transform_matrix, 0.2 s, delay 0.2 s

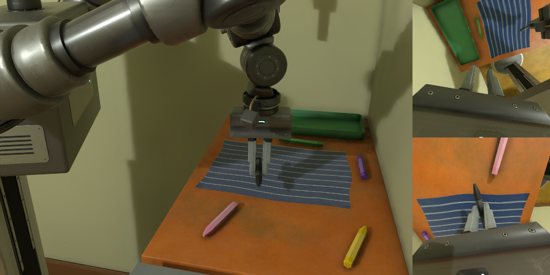R 485 -145 915, 0 0 -100, -98 19 0, 13. L 556 121 1185, 0 0 -100, -79 -62 0, 26. Base. Camera 337 -831 1283, 6 92 -40, 100 -8 -2
right matrix: -0.189 -0.982 -0.001 0.485 -0.982 0.189 -0.003 -0.145 0.003 0.001 -1.000 0.915; gripper: 0.013
left matrix: 0.617 -0.787 -0.003 0.556 -0.787 -0.617 -0.001 0.121 -0.001 0.003 -1.000 1.185; gripper: 0.026
base: 0.000 0.000 0.000

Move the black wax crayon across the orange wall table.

right matrix: -0.362 -0.932 -0.001 0.473 -0.932 0.362 -0.002 -0.090 0.002 0.001 -1.000 0.911; gripper: 0.009
